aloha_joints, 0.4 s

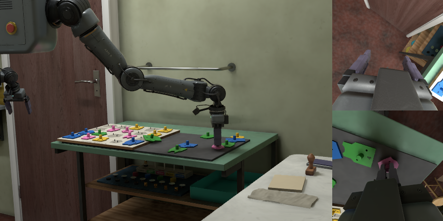R joints 20 26 54 50 14 -82 1, 332 -725 42, 0 0 -100, -95 -31 0, 12. L joints -10 7 16 114 -48 -77 49, 437 330 130, 42 9 -91, 20 -98 0, 94. Torso joints 535. Base. Camera -1615 -1204 503, 93 34 -16, 34 -94 -3
[-0.167, 0.120, 0.276, 1.994, -0.843, -1.347, 0.854, 1.00, 0.349, 0.455, 0.939, 0.875, 0.236, -1.433, 0.011, 0.13, 0.535, 0.000, 0.000, 0.000]

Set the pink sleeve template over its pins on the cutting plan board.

[-0.166, 0.119, 0.277, 1.994, -0.843, -1.347, 0.854, 1.00, 0.187, 0.249, 0.898, 1.348, 0.093, -1.659, -0.225, 0.00, 0.535, 0.000, 0.000, 0.000]
